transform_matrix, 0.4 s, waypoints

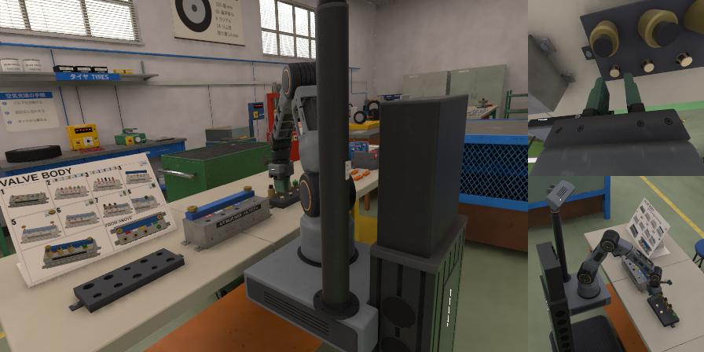R 407 -241 926, 1 -1 -100, 2 -100 1, 27. Base. Camera -321 617 1262, 67 -70 -24, -73 -68 -7
matrix: 1.000 0.023 0.006 0.407 0.023 -1.000 -0.011 -0.241 0.006 0.011 -1.000 0.926; gripper: 0.027
base: 0.000 0.000 0.000

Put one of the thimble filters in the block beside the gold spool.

matrix: 1.000 0.022 0.006 0.409 0.022 -1.000 -0.012 -0.240 0.006 0.012 -1.000 0.891
